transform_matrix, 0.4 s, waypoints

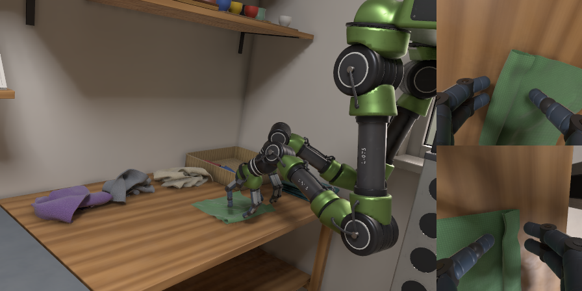R 428 7 45, -27 0 -96, -96 2 27, 36, tips 0 -27 146, 12 26 147, -12 26 147. L 420 179 47, 18 0 -98, 97 17 17, 47, tips 0 33 145, 12 -32 147, -12 -32 147. Base. Camera -283 1156 533, 63 -74 -23, -74 -66 13
right matrix: -0.024 -0.962 -0.271 0.428 -1.000 0.024 0.001 0.007 0.006 0.271 -0.963 0.045; gripper: 0.036; thumb: 0.000 -0.027 0.146; index: 0.012 0.026 0.147; middle: -0.012 0.026 0.147
left matrix: -0.165 0.970 0.177 0.420 0.986 0.168 -0.002 0.179 -0.031 0.174 -0.984 0.047; gripper: 0.047; thumb: 0.000 0.033 0.145; index: 0.012 -0.032 0.147; middle: -0.012 -0.032 0.147
base: 0.000 0.000 0.000

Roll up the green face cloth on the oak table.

right matrix: -0.025 -0.999 0.029 0.421 -1.000 0.025 -0.001 0.016 0.001 -0.029 -1.000 0.047; gripper: 0.044; thumb: 0.000 -0.032 0.146; index: 0.012 0.031 0.147; middle: -0.012 0.031 0.147
left gripper: 0.048; index: 0.012 -0.031 0.147; middle: -0.012 -0.031 0.147
